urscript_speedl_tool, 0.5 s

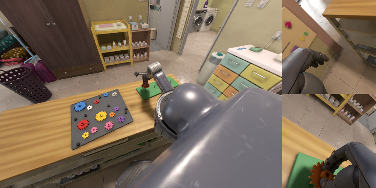R 36 510 574, 0 100 0, -21 0 98, 13, tips 15 32 124, 23 60 125, 6 61 125, -10 43 56, -22 41 52. L -494 543 -198, 0 100 0, 98 0 -18, 96, tips 15 12 123, 21 -106 124, 4 -106 125, -13 -107 122, -28 -104 102. Base. Head -50 48. Camera 1418, 0 74 67, 100 0 0

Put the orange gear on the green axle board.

speedl(in_tool([-0.177, 0.043, 0.028, 0.00, 0.00, 0.21]), a=5) # right
rq_move(255) # right
set_thumb([0.000, 0.006, -0.001]) # right
set_index([0.000, 0.000, 0.000]) # right
set_middle([0.000, 0.000, 0.000]) # right
set_ring([0.000, 0.000, 0.000]) # right
set_little([-0.001, 0.002, 0.000]) # right
speedl(in_tool([0.000, 0.000, 0.000, 0.00, 0.00, 0.00]), a=5) # left
rq_move(0) # left
set_thumb([0.000, 0.000, 0.000]) # left
set_index([0.000, 0.000, 0.000]) # left
set_middle([0.000, 0.000, 0.000]) # left
set_ring([0.000, 0.000, 0.000]) # left
set_little([0.000, 0.000, 0.000]) # left
set_base([0.000, 0.000, 0.000])
set_head([0.00, 0.00])
